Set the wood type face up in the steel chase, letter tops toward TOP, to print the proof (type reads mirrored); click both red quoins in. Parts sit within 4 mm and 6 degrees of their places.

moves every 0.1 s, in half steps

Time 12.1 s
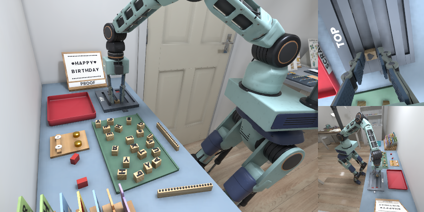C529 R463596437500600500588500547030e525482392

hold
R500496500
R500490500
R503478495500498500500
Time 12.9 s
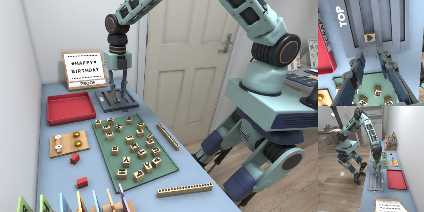C529 R467588427499600500580500560030e530475388

R545494401502452499500
R550498391500446500500
R552500390499446498500
R551500393499446498500
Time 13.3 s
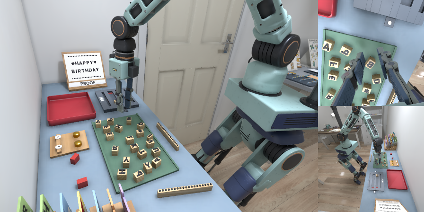C529 R477588404499600500550500587030e541465379

R550498389499446498500e549474463
R551498388499446498500
R552500390499446498500
R550500391500446500500
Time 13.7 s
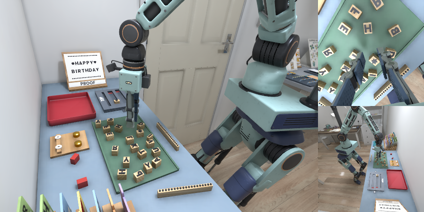C529 R488588379500600500510500599030e552460372

R551500388500444500500
R550500391499446498500
R550500391499446498500e534496470
R544504403499452498500e530500471
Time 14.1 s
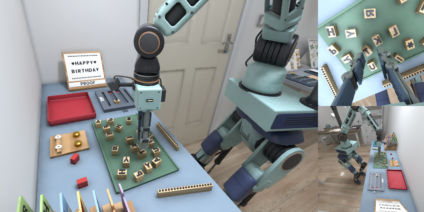C529 R499588355500600500469499595030e561457365

R539512415497460499500e519504475
R529514440497470499500e509506482
R516512465500482500500e503506491
R506508485e499504496
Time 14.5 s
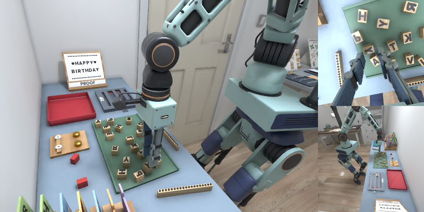C529 R504590344500600501452499588030e564459361

Re498500501
hold
R501500502
hold
R499502498
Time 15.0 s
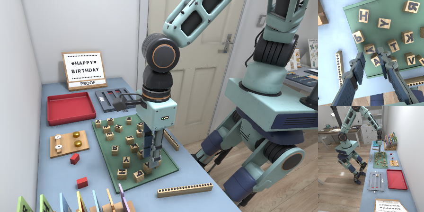C529 R504591344500600500452500588030e564459361

R495502497
R494502496
R494502496
R495506497
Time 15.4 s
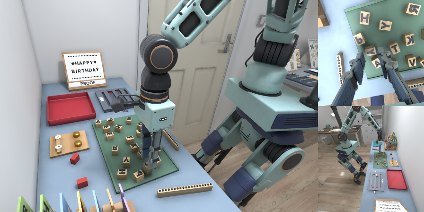C529 R503591343500600500452500588030e563459360

R497512499
R500516500
R500516500
R500514500
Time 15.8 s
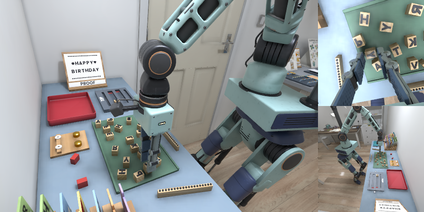C529 R503594343500600500452500588030e561461360

R500512500
hold
R500502500
hold
hold
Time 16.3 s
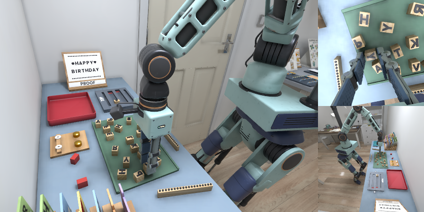C529 R503596343500600500452500588030e560462359

R500500500500500500483
hold
hold
hold
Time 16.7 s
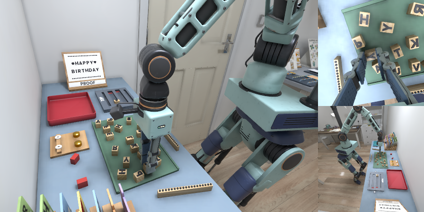C529 R503596343500600500452500588023e560462359

hold
hold
R500496500
R500490500
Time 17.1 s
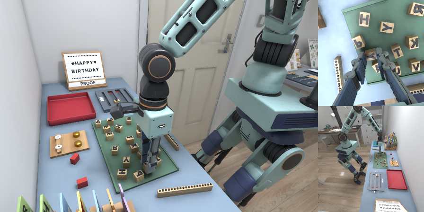C529 R503595343500600500452500588023e561462359

R499478503
R497460505500498500500
R494452519500490500500
R487460542500480500500
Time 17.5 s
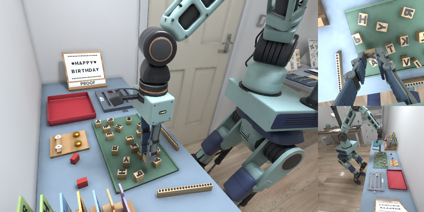C529 R502587346499600500447500585023e563458363

R477476571500468500500e492480539
R469490597503456501500e477486545
R462498614503450501500e469488559
R459500619503446503500e464490564
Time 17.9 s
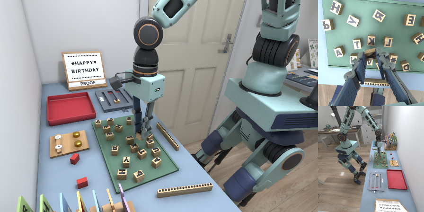C529 R495585368499600501422498562023e559454374

R460500621501444504500e468492568
R460500621501444504500
R459500623501444504500
R459500623501444504500
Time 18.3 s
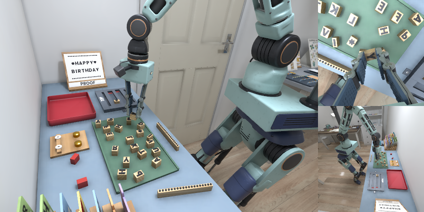C529 R486585395496600500403496524023e551453390

R460500621502444506500
R458500621502444506500
R458500621499444504500
R460500623499444504500e475518582
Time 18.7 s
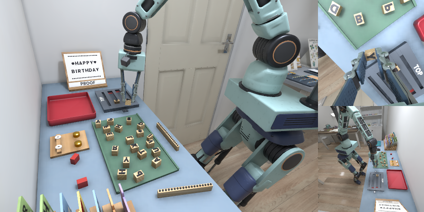C529 R478585422494600498402494482023e545455408

R465506611499450504500e478522573
R468514595499456504500
R476518569501468504500
R487514538501482502500
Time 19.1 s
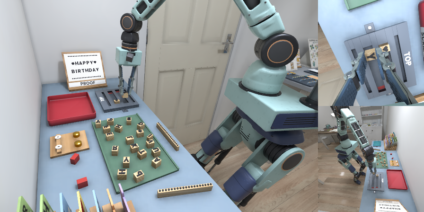C529 R472588441493600496411492455023e541460423

R496508512
R499504503501498502500
hold
hold
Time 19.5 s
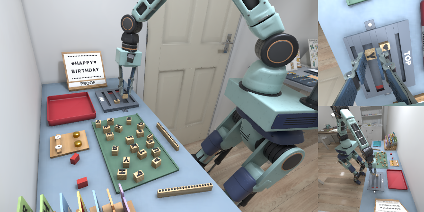C529 R472589442492600496412491453023e540461425

hold
R503506497
R507514496
R507520496
R503520497
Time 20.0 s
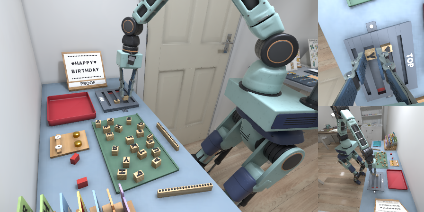C529 R473591441492600496412491453023e539462425

R501516497
R500512500
R503508501
R503504501
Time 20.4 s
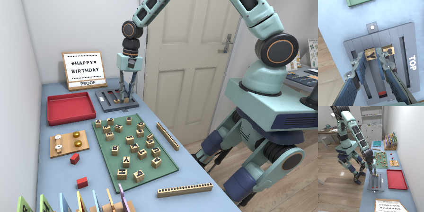C529 R473594441492600496412491453023e539463425

R503506501503500495500
R500510500505500490500
R497512497505500490500
R499510496506500492500
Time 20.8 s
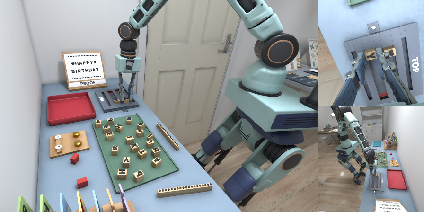C529 R473596440497600498412497453023e536465423

R499506498
R499506498501500497500
R499506498499500498500
hold
